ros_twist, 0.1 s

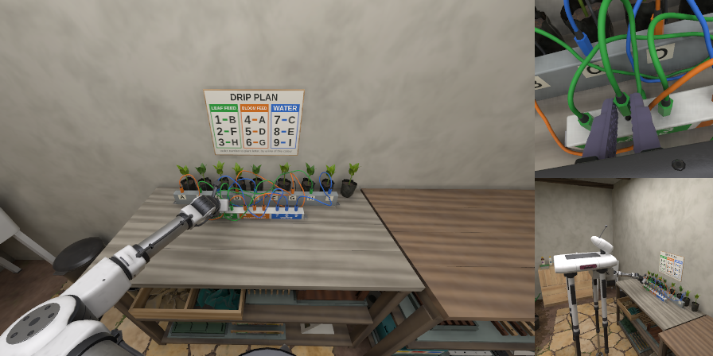R 858 209 885, 78 -2 -63, -2 -100 0, 15. Base. Head 0 34. Camera 258 0 1435, 83 0 -57, 0 -100 0

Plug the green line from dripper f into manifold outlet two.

twist: {linear: {x: -0.006, y: 0.006, z: -0.026}, angular: {x: 0.01, y: -0.05, z: 0.00}}
gripper: {position: 0.000}
cmd_vel: {linear: {x: 0.000, y: 0.000}, angular: {z: 0.00}}
head: {pan: 0.00, tilt: 0.00}
